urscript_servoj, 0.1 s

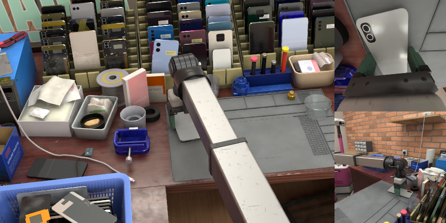R joints -55 92 274 243 0 -92 2, 540 872 23, 0 0 -100, 80 -60 0, 78. Camera -433 4 1052, 57 55 -61, 66 -75 -7
servoj([-0.9665, 1.6068, 0.274, 0.243, 0.0042, -1.6057, 0.0339])
rq_move(44)

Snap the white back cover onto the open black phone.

servoj([-0.9672, 1.5982, 0.274, 0.244, 0.0041, -1.5976, 0.0345])
rq_move(68)
